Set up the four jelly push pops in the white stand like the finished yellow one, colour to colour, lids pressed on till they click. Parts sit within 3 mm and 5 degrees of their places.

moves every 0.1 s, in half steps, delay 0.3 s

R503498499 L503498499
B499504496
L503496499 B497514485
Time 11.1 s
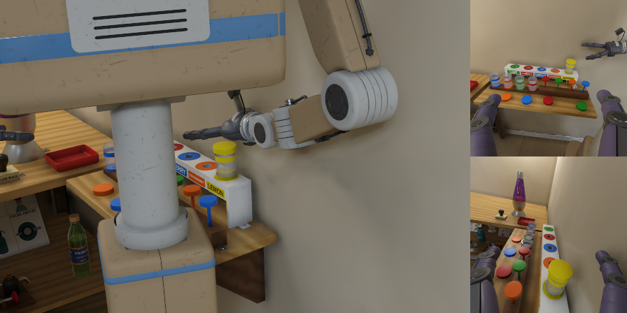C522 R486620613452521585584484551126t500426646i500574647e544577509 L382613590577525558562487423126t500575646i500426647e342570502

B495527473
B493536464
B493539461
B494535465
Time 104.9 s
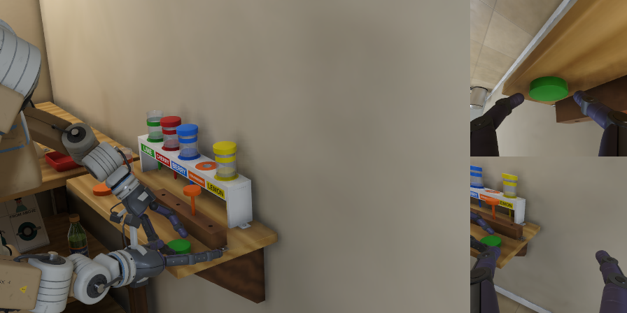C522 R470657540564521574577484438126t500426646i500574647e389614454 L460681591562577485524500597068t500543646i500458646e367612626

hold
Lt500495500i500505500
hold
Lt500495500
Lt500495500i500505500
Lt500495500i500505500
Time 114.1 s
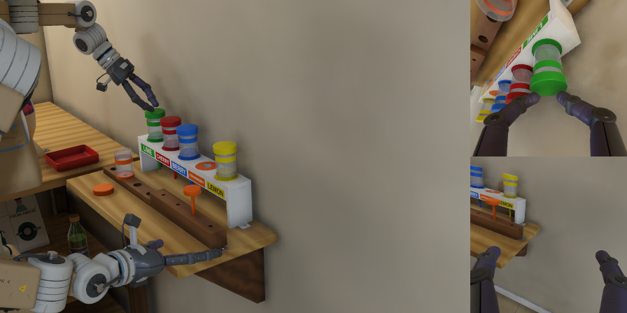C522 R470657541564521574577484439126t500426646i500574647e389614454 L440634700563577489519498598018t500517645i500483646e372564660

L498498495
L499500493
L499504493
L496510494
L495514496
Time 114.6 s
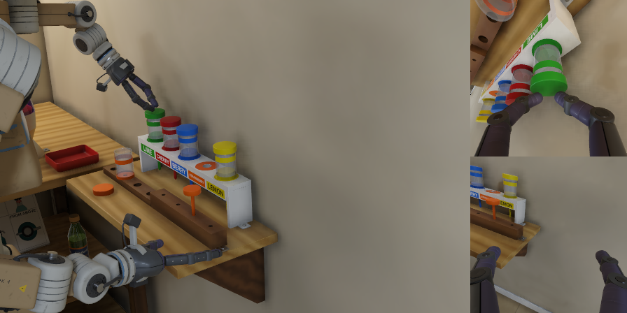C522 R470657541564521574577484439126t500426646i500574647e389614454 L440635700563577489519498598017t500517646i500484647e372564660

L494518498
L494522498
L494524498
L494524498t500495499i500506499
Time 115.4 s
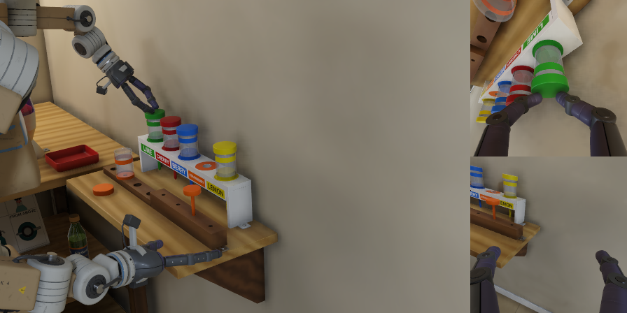C522 R470657540564521574577484438126t500426646i500574647e390614454 L440636700565575489519498598017t500517645i500484645e372566660

L489506489t500517504i500476506
L492474488t500533504i500466506
L496446490t500535502i500470503e479476515
L497424490t500521500i500479501e459476522
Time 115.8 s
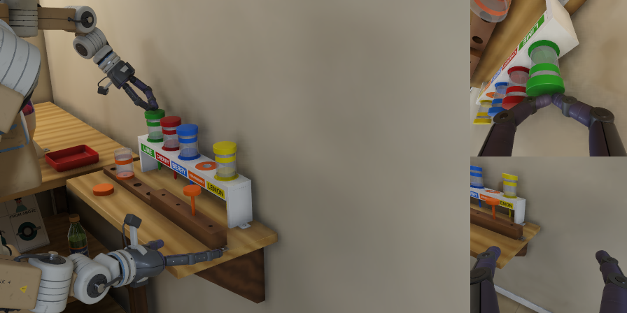C522 R470657540564521574577484439126t500426646i500574647e390614454 L440636701565576490519497598008t500515644i500490644e372565660

L485432485t500501499i500492500e439494527
L472456478t500493500i500499500e425514523
L458482472t500493500e413530518
L447514465t500496500e411538511
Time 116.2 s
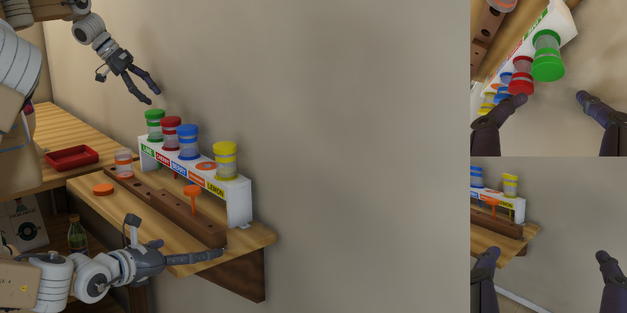C522 R470656541564521574577484439126t500426646i500574647e389614454 L439625699563577489519498598068t500546646i500461647e363562664

L439536464
L437556463496502498500
L444572468
L456586475
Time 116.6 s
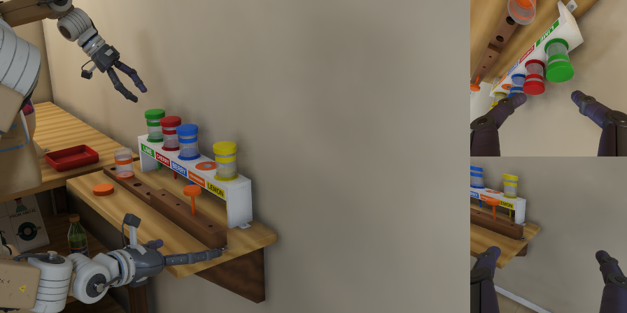C522 R470657541563521574577484439126t500426646i500574647e389614454 L428627694563577490518498598060t500539646i500462647e344570666

L471594482
L482592491498500499500
L490586494
L496572494
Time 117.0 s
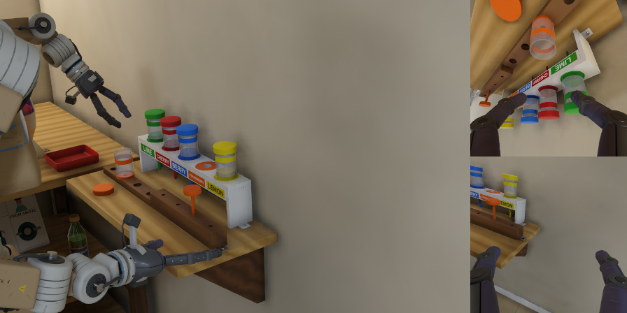C522 R470656540563521574577484439126t500426646i500574647e390614454 L419644689563576488519499598060t500538646i500462647e334578664

L500552496
L499534497
L499518497
L499506497
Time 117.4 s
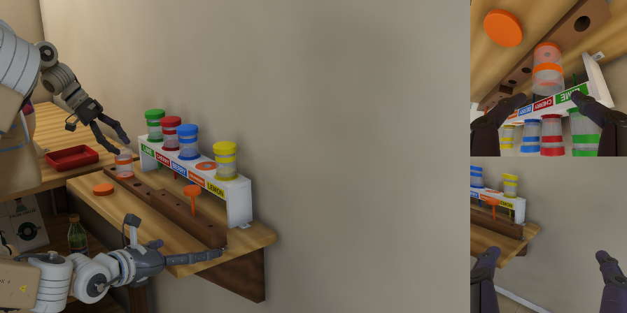C522 R470657541563521574577484439126t500426646i500574647e390614454 L418660689563576487519501598060t500538646i500462647e338584661

hold
L501496498
hold
hold
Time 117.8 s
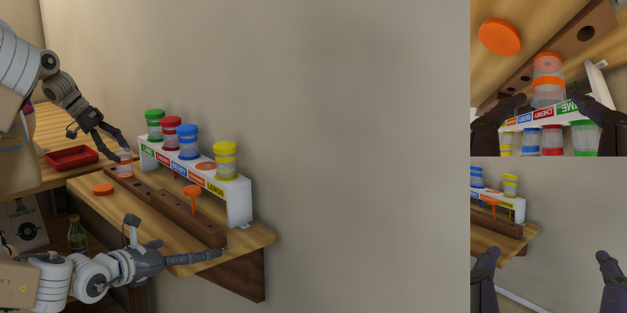C522 R470657541564521574577484439126t500426646i500574647e389614454 L418663689563576487519500598060t500538646i500462647e340585661

hold
L500494496
hold
L500496496
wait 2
Lt500497500i500504500
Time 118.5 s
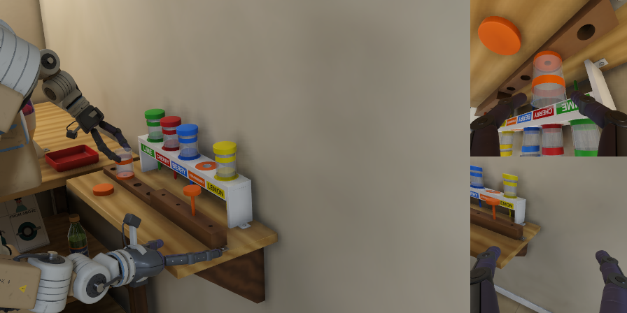C522 R470657541564521574577484439126t500426646i500574647e389614454 L418663688563576487519500598060t500538646i500462647e340585661

Lt500495500i500505500
Lt500495500i500505500
Lt500495500i500505500
Lt500495500i500505500
Lt500495500i500505500
Lt500495500i500506500
Lt500497499i500507498
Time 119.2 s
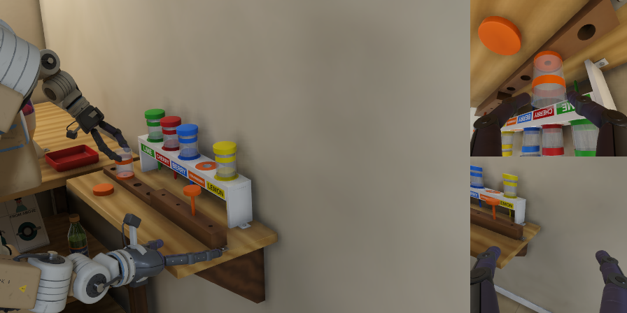C522 R470657541564521574577484439126t500426646i500574647e389614454 L418663688563576487519500598046t500531646i500469647e340585661

Lt500492498i500514496
Lt500488496i500520494
L501494498i500518495
L501478498t500486496
L500456496t500487497i500518495
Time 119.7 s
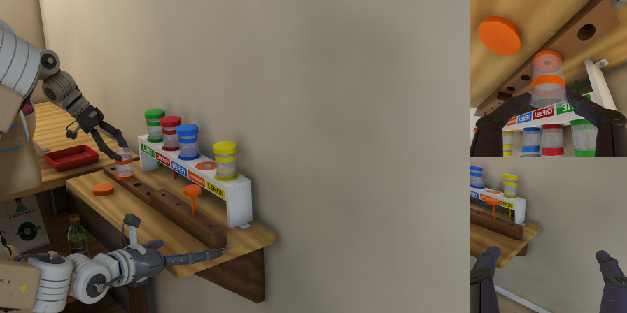C522 R470657541564521574577484439126t500426646i500574647e389614454 L418663688563576487519500598043t500530646i500471646e340585661

L507436483
L517426468
L534428445
L546436426
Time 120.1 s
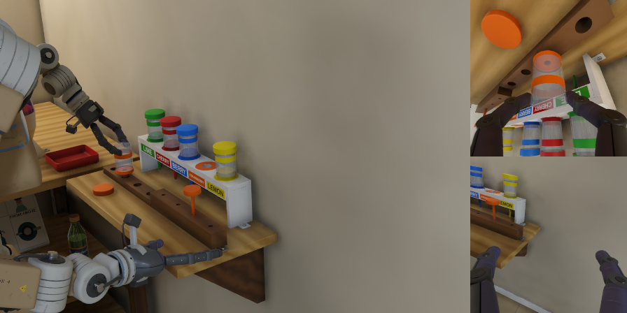C522 R470657541564521574577484439126t500426646i500574647e389614454 L419656688563576488519500598042t500530646i500471646e336583662

L555448414
L559458410
L562466407
L561470408
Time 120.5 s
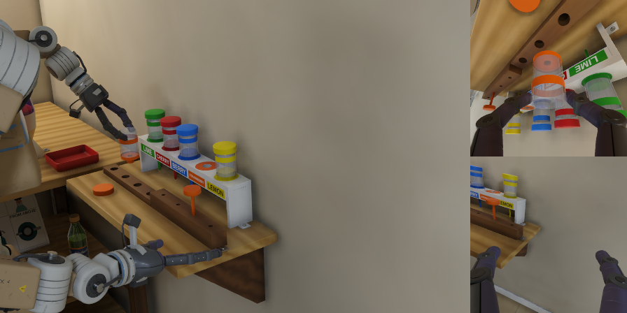C522 R470657540564521574577484438126t500426646i500574647e389614454 L428643675563577488519500598042t500530646i500471646e334581662

L567472411
L573472418
L585472429
L592476445
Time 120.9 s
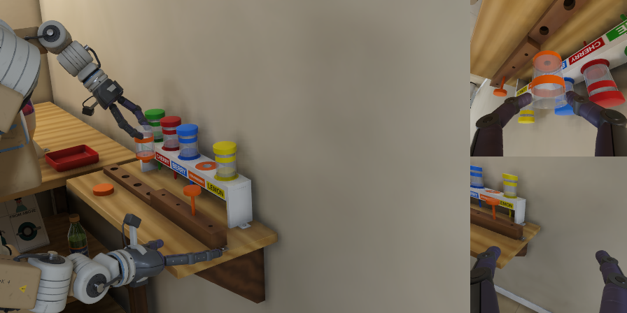C522 R470657541564521574577484438126t500426646i500574647e389614454 L441637656563576488519500598042t500530646i500471646e343585661

L599478469
L597486495
L588494508
L569504511
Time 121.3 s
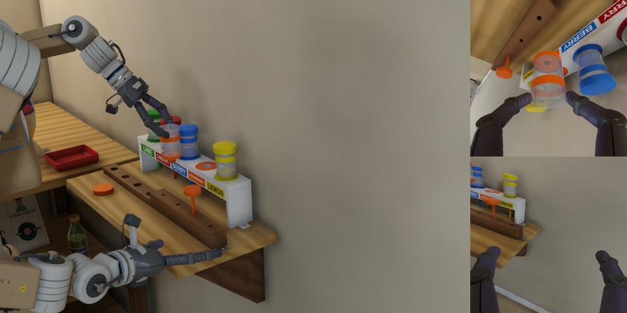C522 R470657540564521574577484438126t500426646i500574647e389614454 L460633645563576487519500598042t500530646i500471646e362585656

L542512509
L519516506
L503512503
hold
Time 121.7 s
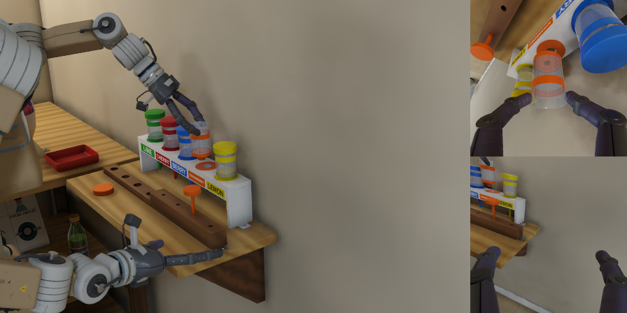C522 R470657540564521574577484438126t500426646i500574647e389614454 L475633647563577487520501598042t500530646i500471646e377581651

hold
hold
hold
hold
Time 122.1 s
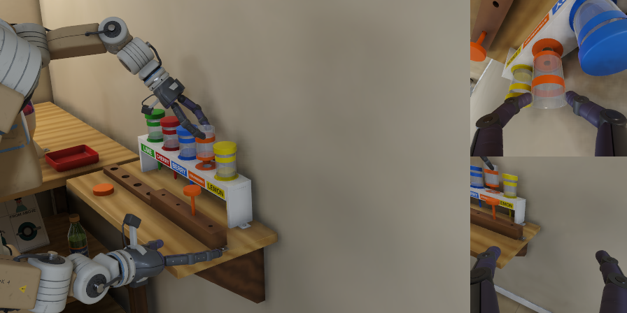C522 R470657540564521574577484439126t500426646i500574647e389614454 L476635648563576488519500598042t500530646i500471646e378581650

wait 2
L498500499
L498502499
L499504497
L499506497
L499508497
L499508497
L498508499
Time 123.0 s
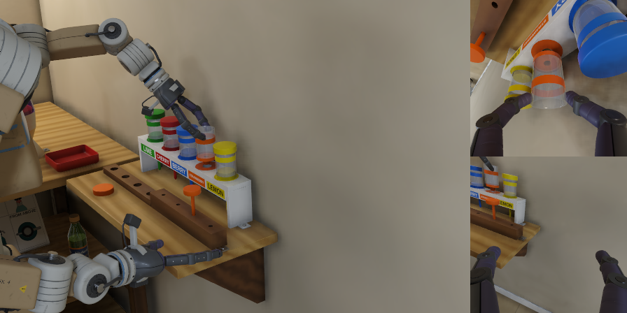C522 R470657540564521574577484439126t500426646i500574647e389614454 L476637648563576487519500598042t500530646i500471646e378582650

L498508499
L496510498
L497510497
L498508499
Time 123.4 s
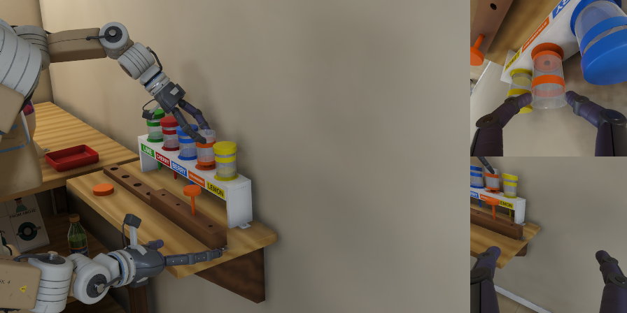C522 R470657540564521574577484439126t500426646i500574647e389614454 L476639648563576487519500598042t500530646i500471646e378583650

L498504499
hold
hold
Lt500489497i500515496
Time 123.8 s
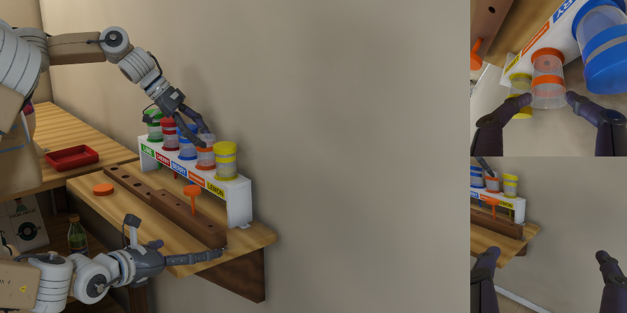C522 R470657540564521574577484439126t500426646i500574647e389614454 L476641648563576487519500598042t500530646i500471646e378584649

Lt500495499i500507499
Lt500501500i500499500
Lt500503500i500497500
Lt500505500i500496500
hold
Lt500502500
L499496497t500501500
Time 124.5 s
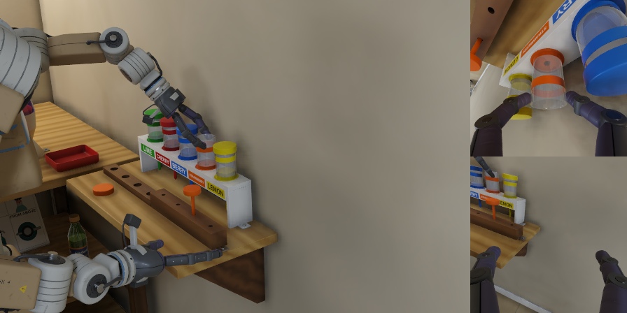C522 R470657540563521574577484439126t500426646i500574647e389614454 L476642648563576488519500598047t500532646i500468646e378584649

Li500499500
L499480497
L499460497i500499500
L495440496
L489428489
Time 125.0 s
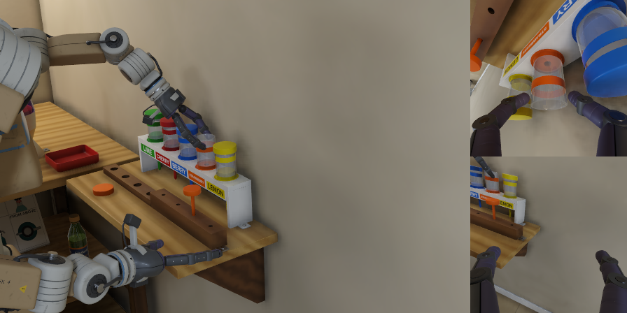C522 R470657540564521574577484439126t500426646i500574647e389614454 L476641648563576487519500598053t500535646i500466646e378583649

L479434478
L467456465
L460484449
L458510433
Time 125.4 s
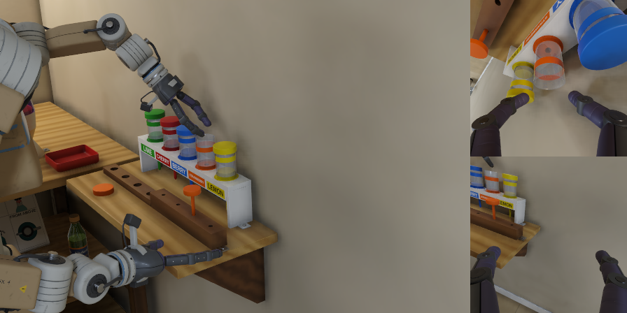C522 R470657540563521574577484439126t500426646i500574647e389614454 L475629646564576488519500598053t500535646i500466646e376580652

L470530421
L486544414
L501556414
L508566417499500497500
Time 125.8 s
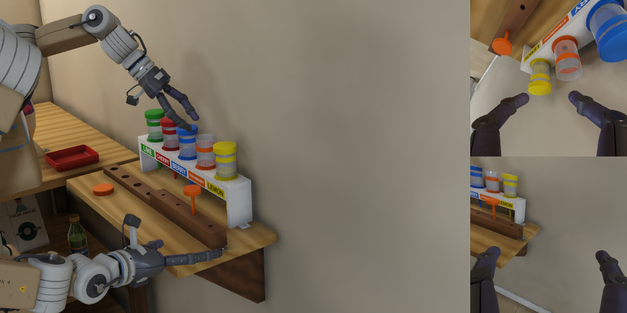C522 R470657540563521574577484439126t500426646i500574647e389614454 L467628635564576488519500598053t500535646i500465646e371585652

L507574436
L505578457
L501572477
L500564489
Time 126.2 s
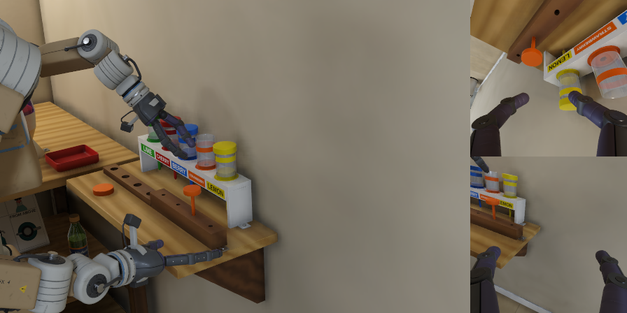C522 R470657540563521574577484439126t500426646i500574647e389614454 L468641618564576488519500598053t500535646i500465646e371595645

L499544497
L498526499
L496512500
hold
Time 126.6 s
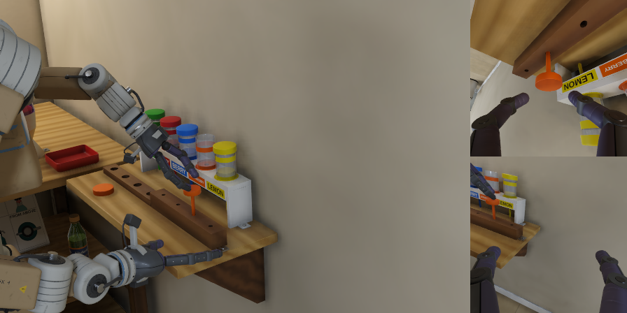C522 R470657540563521574577484439126t500426646i500574647e389614454 L468655614564576487519500598053t500535646i500465646e370601641

hold
hold
Lt500495500i500505500
hold
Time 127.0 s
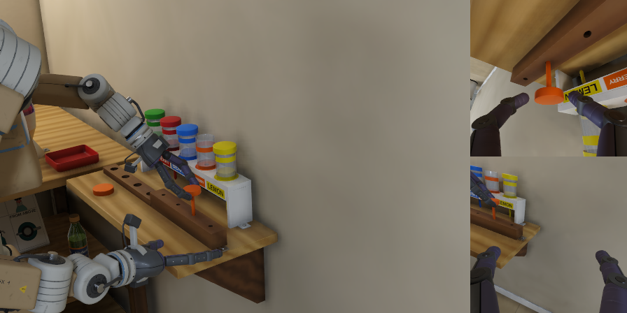C522 R470657540563521574577484439126t500426646i500574647e389614454 L468658614564576488519500598053t500535646i500465646e370601640

hold
Lt500496500i500505500
Lt500496500i500505500
Lt500496500
Lt500496500i500505500
Lt500499500i500501500
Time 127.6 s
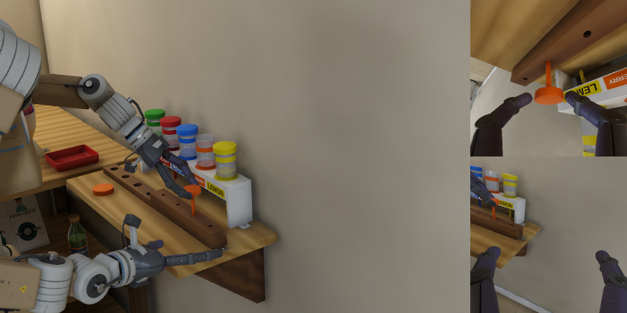C522 R470657540563521574577484439126t500426646i500574647e389614454 L468658614564576488519500598042t500529646i500471646e370601640

Lt500496499i500507498
Lt500492498i500513496
L498488499t500489497i500517495
L498466499i500515496
L500440500t500488497i500516496
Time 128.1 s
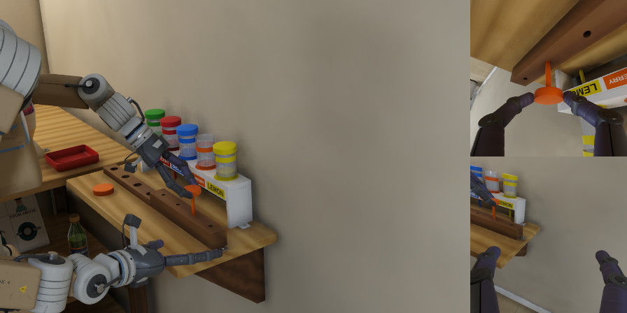C522 R470657540563521574577484439126t500426646i500574647e389614454 L468658614564576488519500598036t500527646i500474646e370601640

L500416500
L498400504
L498390514t500489497
L500388532
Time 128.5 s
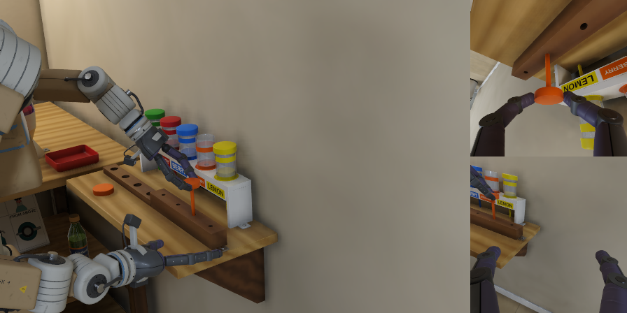C522 R470657540564521574577484439126t500426646i500574647e389614454 L468650614564575488519500598034t500526646i500475646e371598643

L503396551
L504406569
L504420584e506422539
L510428591
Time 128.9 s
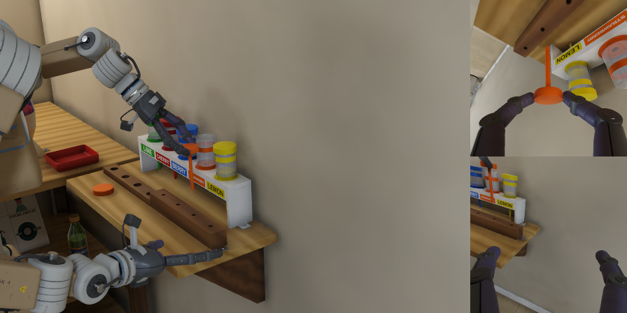C522 R470657540564521574577484439126t500426646i500574647e389614454 L468628619565575488519500598034t500525646i500475646e375587648

L519440590
L525458575
L527484554502500501500
L521516533
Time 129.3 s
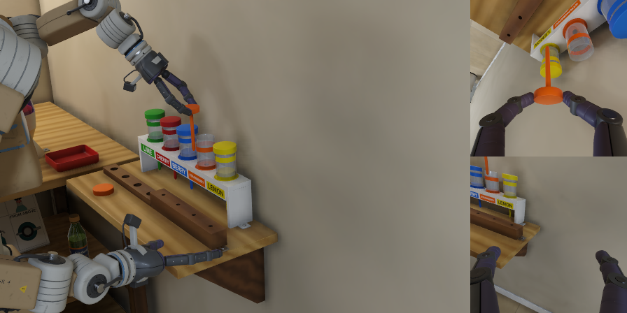C522 R470657540564521574577484439126t500426646i500574647e389614454 L471612637564575488519500598034t500525646i500475646e376573655

L511548515
L502570505
L498574499
L497562497
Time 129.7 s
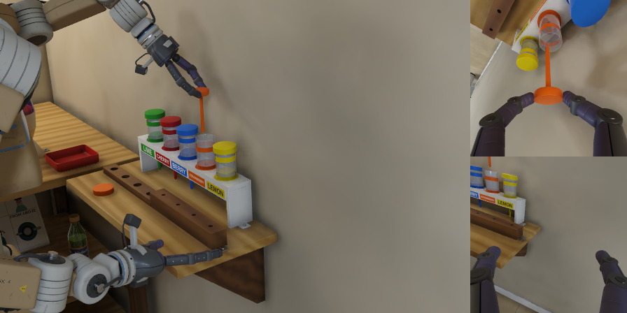C522 R470657540564521574577484438126t500426646i500574647e389614454 L476612647564576487519500598034t500525646i500475646e379571654

L497544497
L499524497
hold
hold
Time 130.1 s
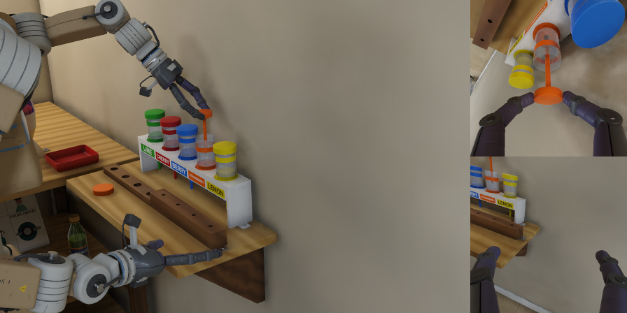C522 R470657540563521574577484439126t500426646i500574647e389614454 L476627648564576488519500598034t500525646i500475646e377578652

hold
L496498498
L496500500498500499500
L497502501
L498504499
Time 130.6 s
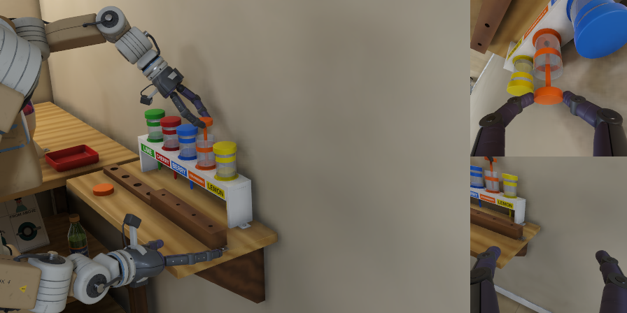C522 R470657540563521574577484439126t500426646i500574647e389614454 L476629647564576488519500598034t500525646i500475646e377578652

L499508497
L499510497
L497508497
L497508497
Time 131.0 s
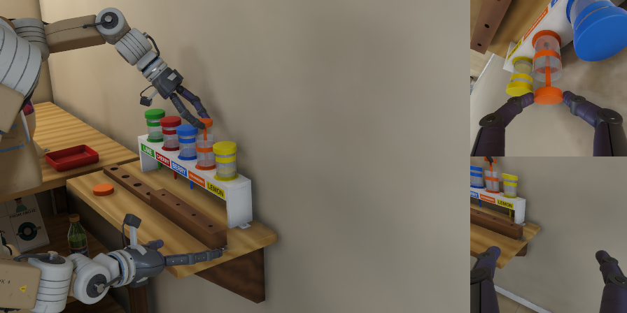C522 R470657540563521574577484439126t500426646i500574647e389614454 L476630648564576487519500598034t500525646i500475646e377579652

L498508499
L498508499
L498510499
L498510499
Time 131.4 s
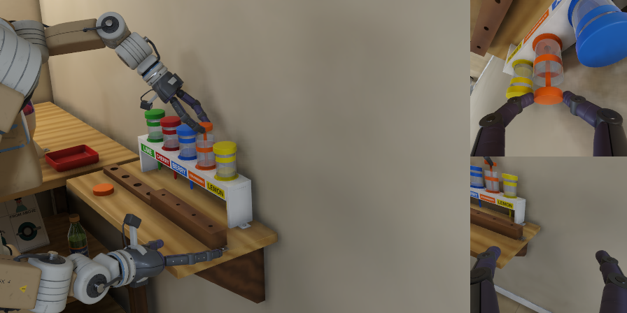C522 R470657540564521574577484439126t500426646i500574647e389614454 L476633648564576487519500598034t500525646i500475646e377580652

L499510497
L499508497
L496506498
L496502498
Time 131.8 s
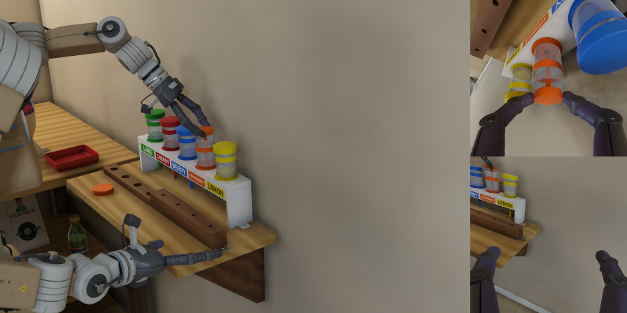C522 R470657540564521574577484439126t500426646i500574647e389614454 L476635648564576487519500598034t500525646i500475646e377581651

hold
hold
Lt500493498i500511497
Lt500498500i500503500
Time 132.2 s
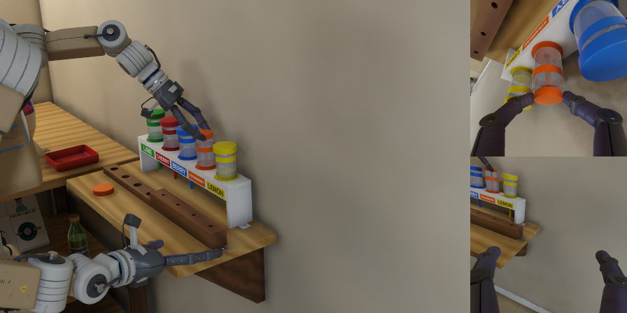C522 R470657540563521574577484439126t500426646i500574647e389614454 L476637648564576487519500598036t500526646i500474647e377582651

Lt500502500i500498500
Lt500504500i500496500
Lt500506500i500494500
Lt500505500i500495500
Li500497500
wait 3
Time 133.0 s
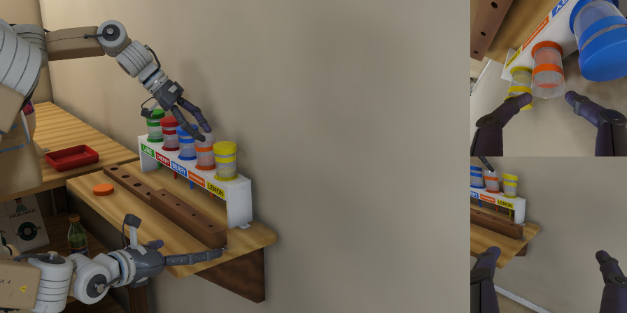C522 R470657540564521574577484439126t500426646i500574647e389614454 L476637648564576487519500598047t500532646i500469647e377582651

hold
L491478496501498498500t500510500i500490500
L482462492500496500500
L456464486500490500500
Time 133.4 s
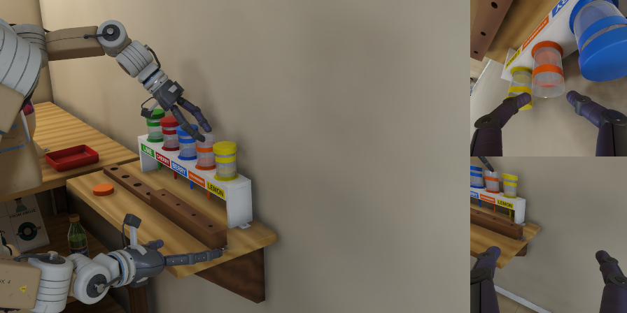C522 R470657540564521574577484439126t500426646i500574647e389614454 L476637648564576487519500598048t500533646i500468647e377582651

L433480479500486500500
L409502475500482500500
L398520480497478501500
L397536492497472501500
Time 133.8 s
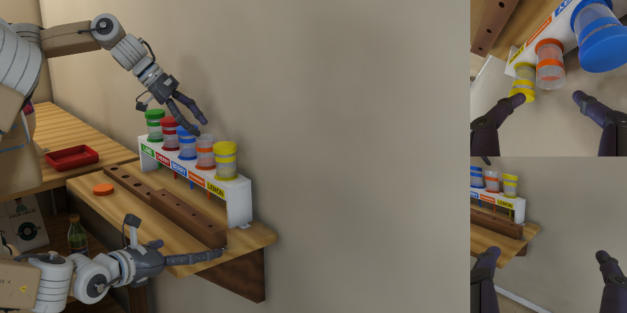C522 R470657540563521574577484439126t500426646i500574647e389614454 L470631646565575491514500599066t500542646i500459647e368584655

L397546508499470502500
L406552524499468502500
L411556533499468502500
L414558540499466502500
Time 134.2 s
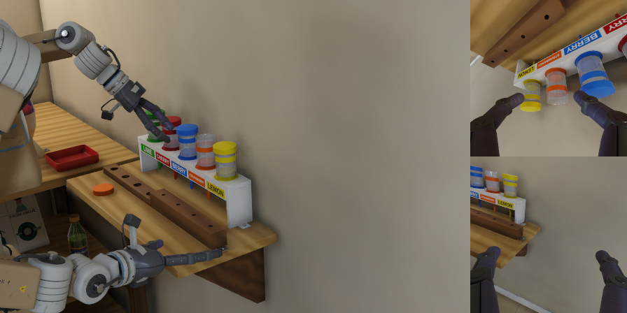C522 R470657540563521574577484439126t500426646i500574647e389614454 L449636644565576502496501600067t500542646i500459647e349590657

L418558546499466502500
L421558550501468503500
L423560551502470501500
L425560551502472501500
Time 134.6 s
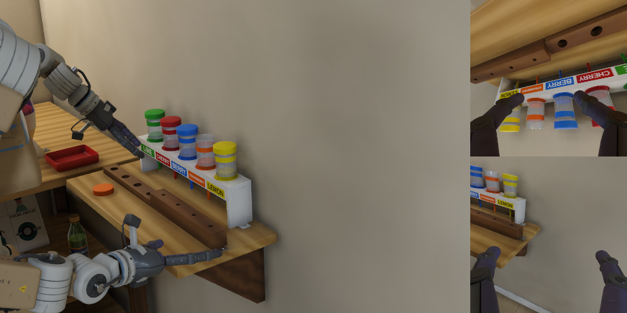C522 R470657540563521574577484439126t500426646i500574647e390614454 L431648652562577517473501596067t500542646i500459647e331592656

L427556550500474500500
L435550547500478500500
L443546539502482501500
L456534529502488501500
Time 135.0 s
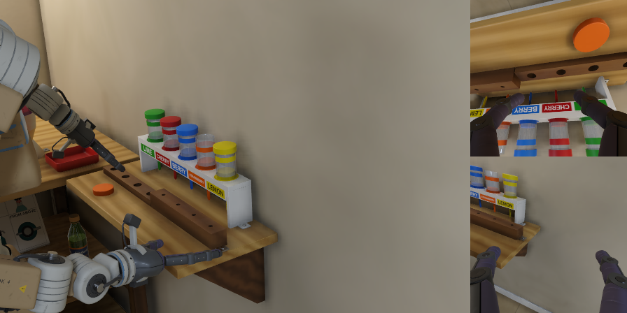C522 R470657541563521574577484439126t500426646i500574647e390614454 L415661663556577529453500588067t500542646i500459647e319592653

L471520518
L485508509500496500500
hold
hold
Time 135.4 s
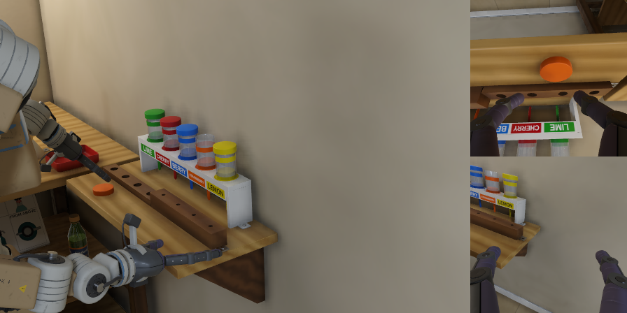C522 R470657541563521574577484439126t500426646i500574647e390614454 L404670672552577535444500583067t500542646i500459647e314591652

hold
hold
hold
L502496496
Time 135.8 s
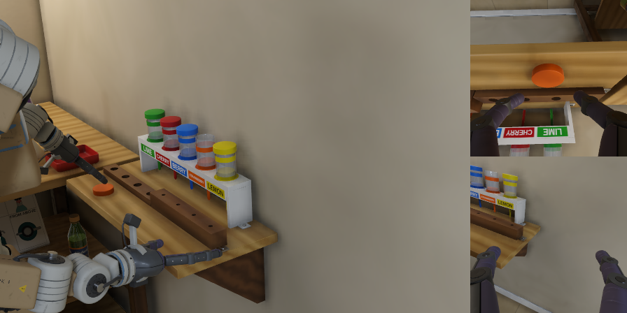C522 R470657541564521574577484439126t500426646i500574647e390614454 L403671672552578536443500582067t500542646i500459647e314591652

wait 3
L506512502
L510530506
L513536505
L509534504
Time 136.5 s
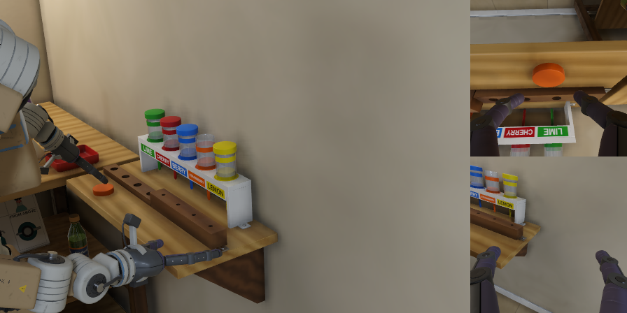C522 R470657541564521574577484439126t500426646i500574647e390614454 L403672672552578536443500582067t500542646i500458647e315592651

L504524502
L501514498
hold
hold
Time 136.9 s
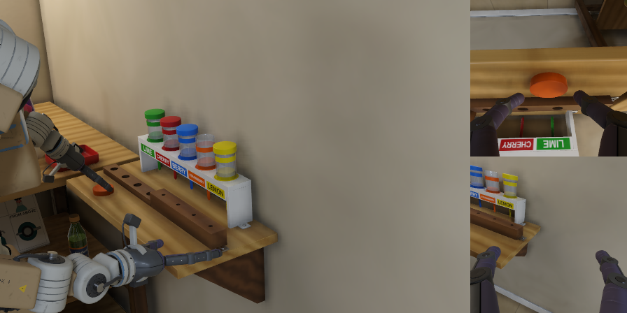C522 R470657541564521574577484439126t500426646i500574647e390614454 L405680674552578536443500582067t500542646i500459647e319597649

hold
Lt500495500i500505500
hold
Lt500495500i500505500
Lt500495500i500505500
